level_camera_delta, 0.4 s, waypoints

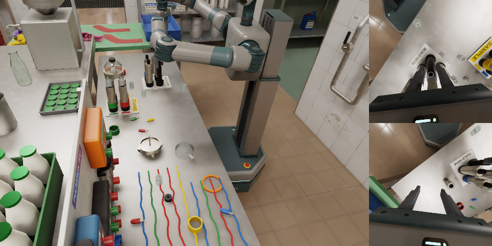R -130 636 1744, 0 100 0, -50 0 -86, 68. L -137 729 1465, 0 100 0, -48 0 -88, 41. Base. Camera 888, 2 64 77, 100 -4 0

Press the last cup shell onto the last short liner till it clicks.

R465556444500543500500 L495402448500500500500 B500500500
